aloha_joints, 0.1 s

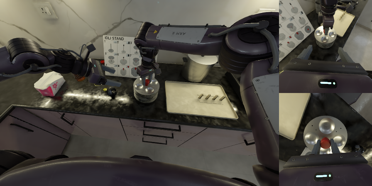R joints 112 -2 -119 64 -72 32 119, 561 12 1010, 0 0 -100, -60 80 0, 32. L joints -30 101 36 127 -37 20 88, 473 165 1114, 38 -66 -64, -87 -50 0, 90. Torso joints 744. Base. Head 6 52. Camera 130 11 1448, 61 7 -79, 11 -99 0
[-0.523, 1.771, 0.636, 2.220, -0.650, 0.343, 1.539, 0.82, 1.947, -0.039, -2.072, 1.118, -1.264, 0.556, 2.074, 0.29, 0.744, 0.000, 0.000, 0.000, 0.107, 0.903]

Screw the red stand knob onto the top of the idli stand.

[-0.524, 1.774, 0.636, 2.218, -0.648, 0.345, 1.540, 0.82, 1.929, -0.040, -2.050, 1.098, -1.291, 0.535, 2.524, 0.00, 0.744, 0.000, 0.000, 0.000, 0.107, 0.903]
